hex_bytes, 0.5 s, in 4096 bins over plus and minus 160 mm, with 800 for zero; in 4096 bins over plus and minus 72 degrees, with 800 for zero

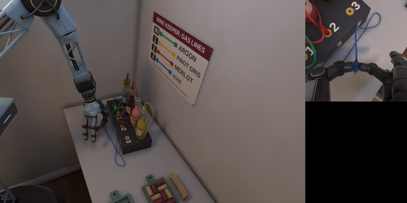R -193 856 761, 31 93 -20, -46 -4 -89, 6, tips 0 -16 157, 30 98 175, 0 14 158, -30 95 176. Base. Camera 942, 7 64 77, 99 -12 0

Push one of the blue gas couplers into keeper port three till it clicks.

BEF7D78008EDAA06DEFFF8008008008007E9805800800800800800800800800800
